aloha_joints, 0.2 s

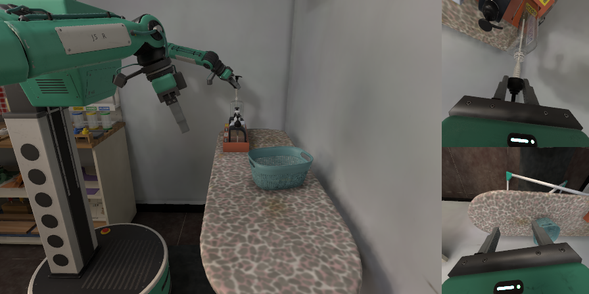R joints 65 73 -64 136 72 -83 47, 461 -297 1005, 33 8 -94, -25 97 0, 71. L joints 80 83 -92 109 41 -54 69, 612 564 981, 67 30 -68, -41 91 0, 31. Torso joints 648. Base. Camera 579 -910 1170, -4 94 -35, 100 4 -1
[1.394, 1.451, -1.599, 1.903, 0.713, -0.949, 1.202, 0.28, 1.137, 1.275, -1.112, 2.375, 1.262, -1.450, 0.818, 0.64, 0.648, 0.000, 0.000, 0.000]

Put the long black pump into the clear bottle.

[1.379, 1.444, -1.604, 1.898, 0.684, -0.946, 1.229, 0.20, 1.137, 1.274, -1.112, 2.374, 1.262, -1.451, 0.818, 0.64, 0.647, 0.000, 0.000, 0.000]
